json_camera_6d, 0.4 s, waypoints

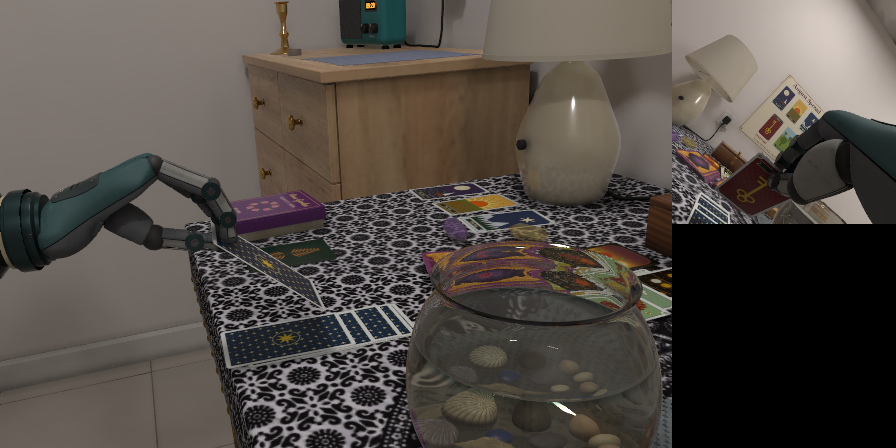R -105 11 539, 82 45 34, 52 -84 -15, 0, tips 16 43 123, 21 54 125, 4 55 125. Base. Camera 290, -6 -95 -32
{"arm": {"position": [-0.105, 0.011, 0.539], "rotation": [-0.222, -0.303, 0.927, 0.524, -0.839, -0.149], "gripper": 0.000, "thumb": [0.016, 0.043, 0.123], "index": [0.021, 0.054, 0.125], "middle": [0.004, 0.055, 0.125]}, "base": [0.000, 0.000, 0.000]}

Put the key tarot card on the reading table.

{"arm": {"position": [-0.104, -0.019, 0.547], "rotation": [-0.241, -0.353, 0.904, 0.690, -0.718, -0.096], "gripper": 0.000, "thumb": [0.016, 0.050, 0.121], "index": [0.020, 0.049, 0.123], "middle": [0.004, 0.053, 0.124]}, "base": [0.000, 0.000, 0.000]}
